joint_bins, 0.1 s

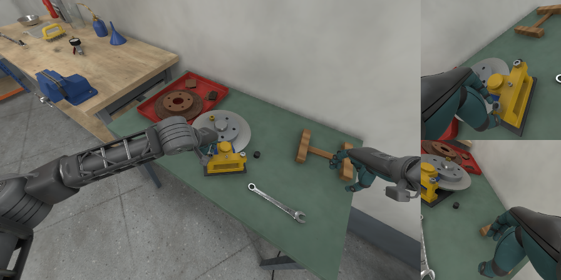R joints -8 95 14 128 77 -60 35, 468 -345 188, 0 -1 -100, 99 16 0, 51, tips 15 14 124, 23 80 125, 6 80 125, -10 40 66. L joints 74 35 -75 105 56 -68 39, 558 34 123, 0 -1 -100, -86 52 -1, 13, tips 15 -27 124, 15 -67 125, 7 -44 74, -10 -40 66. Torso joints 287. Base. Camera 234 5 623, 61 4 -79, 7 -100 0

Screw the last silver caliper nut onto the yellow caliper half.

128 127 128 128 128 127 128 136 128 128 128 128 128 128 128 128 128 128 128 128 127 131 128 133 127 127 130 34 128 128 128 128 128 128 128 128 128 128 128 128 128 128 128 128
